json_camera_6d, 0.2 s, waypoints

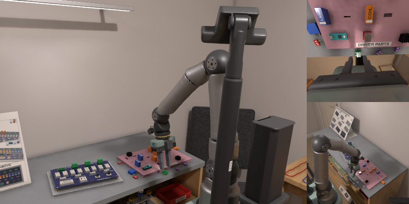R 52 278 1252, 9 99 9, 75 -13 65, 31. Base. Camera 625, 4 -97 -25
{"arm": {"position": [0.052, 0.278, 1.252], "rotation": [-0.658, -0.010, 0.753, 0.747, -0.130, 0.652], "gripper": 0.031}, "base": [0.000, 0.000, 0.000]}

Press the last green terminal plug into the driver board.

{"arm": {"position": [0.052, 0.284, 1.254], "rotation": [-0.658, -0.009, 0.753, 0.748, -0.132, 0.651], "gripper": 0.031}, "base": [0.000, 0.000, 0.000]}
